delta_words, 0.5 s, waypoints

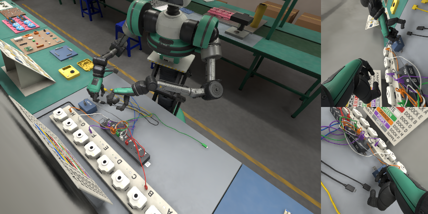R -319 761 731, 1 100 0, -28 0 -96, 14, tips 18 26 106, 17 67 107, 6 44 75, -10 40 66, -22 39 59. L -191 633 549, -45 68 -58, 89 27 -37, 10, tips 17 -29 106, 17 -65 108, 7 -43 74, -10 -40 66, -22 -39 59. Base. Camera 796, 4 74 67, 100 -6 0

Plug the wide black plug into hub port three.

R left 3 down 42 near 1 tipaway 0 open 1t500500500i500500501m499500501r500500500l500500500 L right 0 open 1t500500501i500500500m500500500r500500500l500500500 B500500500
